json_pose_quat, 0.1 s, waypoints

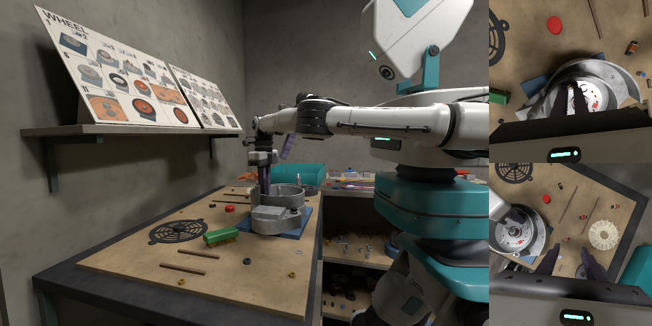R 428 -321 1063, 37 5 -93, 14 -99 0, 54. L 494 -102 936, 0 0 -100, -44 -90 0, 13. Base. Camera 413 709 1153, 18 -98 -11, -98 -18 -3
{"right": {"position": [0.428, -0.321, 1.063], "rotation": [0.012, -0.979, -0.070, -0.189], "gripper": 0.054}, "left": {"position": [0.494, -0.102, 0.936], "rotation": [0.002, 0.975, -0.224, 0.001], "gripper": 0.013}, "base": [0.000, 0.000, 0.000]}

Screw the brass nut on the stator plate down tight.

{"right": {"position": [0.429, -0.320, 1.063], "rotation": [0.014, -0.980, -0.065, -0.190]}, "left": {"position": [0.493, -0.101, 0.937], "rotation": [0.001, 0.974, -0.225, 0.000], "gripper": 0.017}}
